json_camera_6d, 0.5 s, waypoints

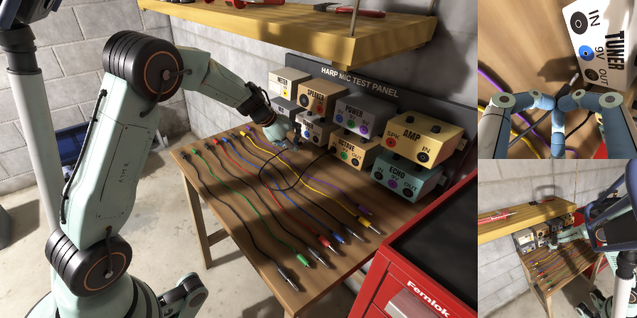R 191 -46 883, 66 49 57, 71 -15 -69, 5, tips 0 -11 132, 9 5 129, -8 6 132. Base. Camera 535, -6 -80 -60
{"arm": {"position": [0.191, -0.046, 0.883], "rotation": [0.254, -0.859, 0.444, 0.711, -0.146, -0.688], "gripper": 0.005, "thumb": [0.000, -0.011, 0.132], "index": [0.009, 0.005, 0.129], "middle": [-0.008, 0.006, 0.132]}, "base": [0.000, 0.000, 0.000]}

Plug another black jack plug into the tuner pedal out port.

{"arm": {"position": [0.200, -0.040, 0.871], "rotation": [0.269, -0.858, 0.438, 0.653, -0.172, -0.738], "gripper": 0.000, "thumb": [0.000, -0.007, 0.129], "index": [0.008, 0.004, 0.129], "middle": [-0.003, 0.001, 0.128]}, "base": [0.000, 0.000, 0.000]}
